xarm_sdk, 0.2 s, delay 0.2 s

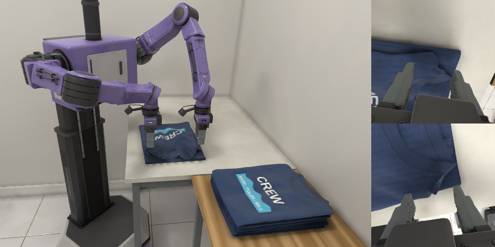R 324 27 84, 0 0 -100, 67 -74 0, 60. L 475 180 84, 0 0 -100, 67 -74 0, 56. Base. Camera 963 -706 638, -49 76 -44, 83 56 6
right.set_servo_cartesian([324.1, 26.6, 83.8, -179.9, 0.0, 42.0])
right.set_gripper_position(538)
left.set_servo_cartesian([474.9, 179.6, 84.0, 180.0, -0.2, 41.8])
left.set_gripper_position(506)
base.move(0.0, 0.0, 0.0)

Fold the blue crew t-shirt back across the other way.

right.set_servo_cartesian([320.8, 26.9, 70.8, -179.9, 0.0, 42.0])
left.set_servo_cartesian([472.7, 179.6, 70.9, 180.0, -0.2, 41.9])
left.set_gripper_position(533)
